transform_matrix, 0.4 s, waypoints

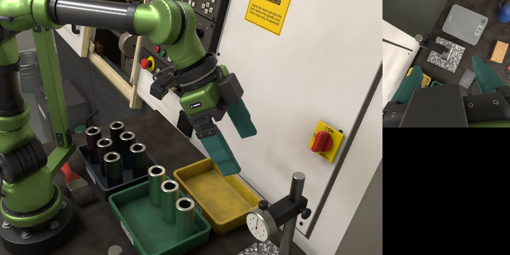R 463 -58 366, 51 -6 -86, -12 -99 0, 94. Camera 516 -593 759, -20 81 -56, 97 24 0
matrix: 0.855 -0.115 0.506 0.463 -0.101 -0.993 -0.056 -0.058 0.509 -0.004 -0.861 0.366; gripper: 0.094

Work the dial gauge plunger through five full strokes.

done
